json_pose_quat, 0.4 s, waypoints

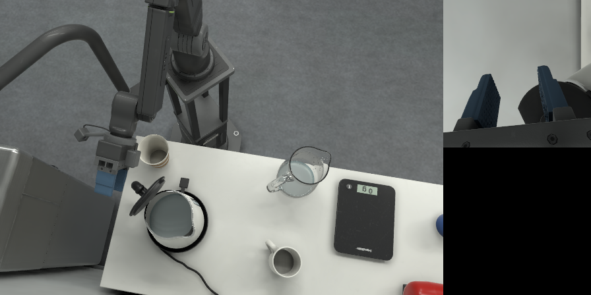R 248 -374 316, 59 -71 -37, -20 32 -93, 46. Camera 511 -259 1140, -22 16 -96, 58 81 0
{"arm": {"position": [0.248, -0.374, 0.316], "rotation": [0.203, -0.260, 0.787, -0.521], "gripper": 0.046}}

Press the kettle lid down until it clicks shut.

{"arm": {"position": [0.245, -0.334, 0.297], "rotation": [0.218, -0.293, 0.732, -0.575]}}
